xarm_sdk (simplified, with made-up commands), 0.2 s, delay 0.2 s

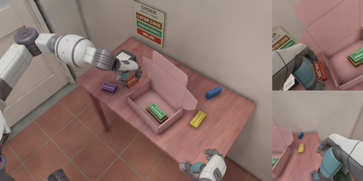R 711 -391 181, 14 50 -86, 97 -26 1, 69, tips 21 13 153, 30 103 155, 6 102 155. L 772 126 135, 0 1 -100, -100 -3 0, 68, tips 22 -12 153, 30 -100 154, 6 -101 154. Base. Camera 418 -442 964, 33 49 -81, 78 -62 -6
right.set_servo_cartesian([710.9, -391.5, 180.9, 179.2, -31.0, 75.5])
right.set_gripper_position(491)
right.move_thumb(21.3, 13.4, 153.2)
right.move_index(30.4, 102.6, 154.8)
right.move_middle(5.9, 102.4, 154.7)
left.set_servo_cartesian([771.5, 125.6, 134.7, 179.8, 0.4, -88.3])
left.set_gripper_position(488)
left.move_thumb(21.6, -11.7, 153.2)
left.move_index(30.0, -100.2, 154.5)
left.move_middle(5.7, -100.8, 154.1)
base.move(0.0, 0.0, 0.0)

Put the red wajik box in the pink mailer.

right.set_servo_cartesian([742.4, -328.8, 204.2, 188.1, -52.4, 56.3])
right.set_gripper_position(492)
right.move_index(30.3, 103.2, 154.7)
right.move_middle(5.9, 102.5, 154.7)
left.set_servo_cartesian([786.2, 43.1, 118.0, 179.9, 0.2, -90.0])
left.set_gripper_position(385)
left.move_thumb(22.3, -22.5, 153.4)
left.move_index(29.8, -92.4, 153.8)
left.move_middle(5.8, -97.1, 153.5)
base.move(0.0, 0.1, 0.0)
